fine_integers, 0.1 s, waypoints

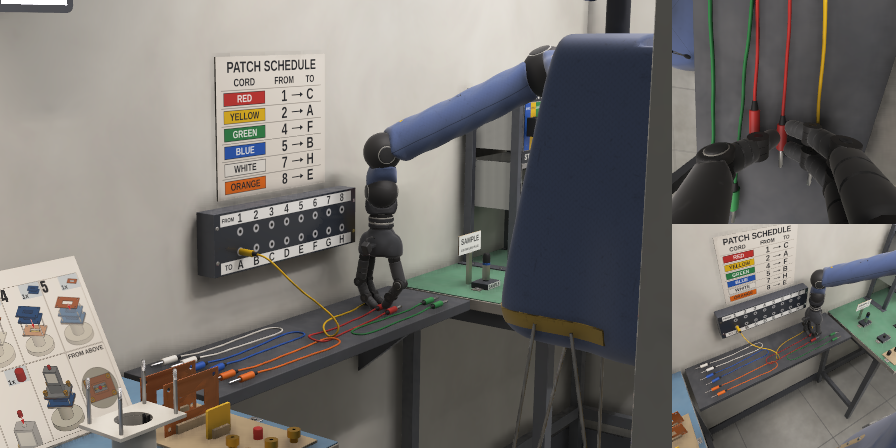R 771 -373 842, 0 0 -100, 100 7 0, 5, tips 0 -17 176, 15 10 178, -15 11 177. Base. Camera -635 1636 1481, 60 -78 -18, -79 -61 0
77061,-37262,84200,-21388,-22942,2,454,0,-1652,17592,1517,1034,17767,-1517,1070,17743,0,0,0

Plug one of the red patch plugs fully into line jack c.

77075,-37244,89172,-20511,-24509,-556,0,0,1345,15995,1517,-1242,16610,-1517,-1112,16665,0,71,2
